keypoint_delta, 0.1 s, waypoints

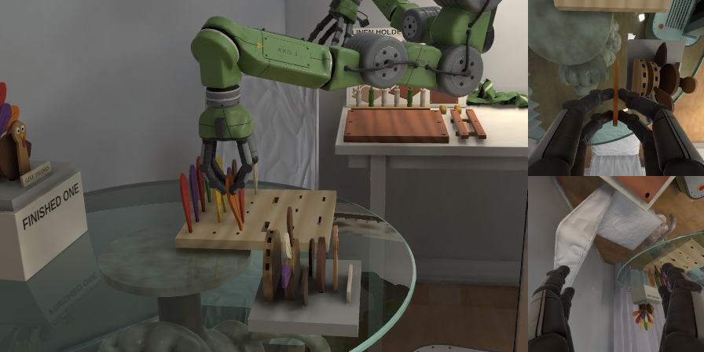R 177 320 2143, -51 83 -23, 40 0 -92, 126, tips 18 -74 147, 18 74 147, -18 74 147, -18 -74 147. L -75 421 1199, 2 100 5, 99 -2 -16, 0, tips 19 8 146, 18 -8 146, -18 -9 146, -18 8 146. Base. Camera 651, -1 32 95, 100 3 0

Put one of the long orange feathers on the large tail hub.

R500500500501501501499500500i500500500m500500500r500500500 L518498405498496540507495539t500487493i500521489m500518492r500481490 B500500500
